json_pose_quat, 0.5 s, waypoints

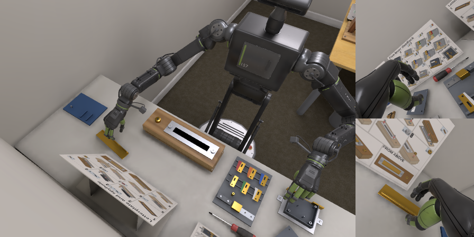R 630 -426 74, 16 -3 -99, 98 -12 17, 40, tips 15 19 124, 24 74 125, 6 74 126, -10 40 66, -21 39 59. L 513 342 159, 50 -3 -86, -86 8 -50, 32, tips 15 -23 125, 24 -71 125, 6 -71 125, -10 -40 66, -22 -39 60. Base. Camera 948 89 1007, -49 -28 -83, -53 85 3
{"right": {"position": [0.630, -0.426, 0.074], "rotation": [0.067, 0.747, 0.659, 0.051], "gripper": 0.040, "thumb": [0.015, 0.019, 0.124], "index": [0.024, 0.074, 0.125], "middle": [0.006, 0.074, 0.126], "ring": [-0.010, 0.040, 0.066], "little": [-0.021, 0.039, 0.059]}, "left": {"position": [0.513, 0.342, 0.159], "rotation": [0.181, -0.651, 0.713, -0.187], "gripper": 0.032, "thumb": [0.015, -0.023, 0.125], "index": [0.024, -0.071, 0.125], "middle": [0.006, -0.071, 0.125], "ring": [-0.010, -0.040, 0.066], "little": [-0.022, -0.039, 0.060]}, "base": [0.000, 0.000, 0.000]}

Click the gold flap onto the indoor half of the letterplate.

{"right": {"position": [0.639, -0.432, 0.056], "rotation": [0.069, 0.748, 0.658, 0.051], "ring": [-0.010, 0.040, 0.065], "little": [-0.021, 0.039, 0.060]}, "left": {"gripper": 0.034, "ring": [-0.010, -0.040, 0.065], "little": [-0.021, -0.039, 0.060]}}
